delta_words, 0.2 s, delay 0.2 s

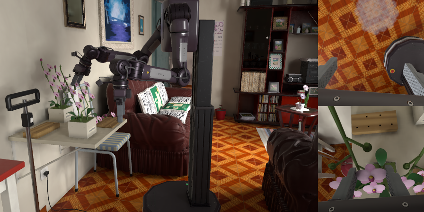R -492 212 1473, -50 86 9, 21 1 98, 47. L -161 290 1045, 0 100 0, -6 0 100, 110. Base. Camera 542, 0 23 97, 100 0 0

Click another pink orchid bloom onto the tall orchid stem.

R down 15 away 1 tipright 1 close 6 L right 0 B500500500
